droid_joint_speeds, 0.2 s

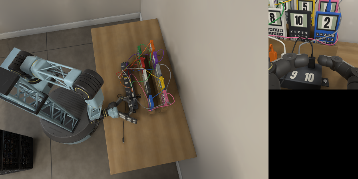R joints 90 65 -10 124 -47 -102 89, 164 -644 81, 66 -75 -3, -75 -67 2, 16, tips 0 -21 158, 30 125 157, 0 19 160, -30 125 157. Torso joints 515. Base. Camera -185 -818 1420, 32 14 -94, 39 -92 0

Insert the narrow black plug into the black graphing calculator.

[-0.10, -0.37, -0.11, 0.35, 0.25, 0.24, 0.14, 0.89, 0.000, 0.000, 0.000, 0.000, 0.000, 0.000, 0.000, 0.000, 0.000, 0.000, 0.000, 0.000, -0.013, 0.000, 0.000, 0.00]
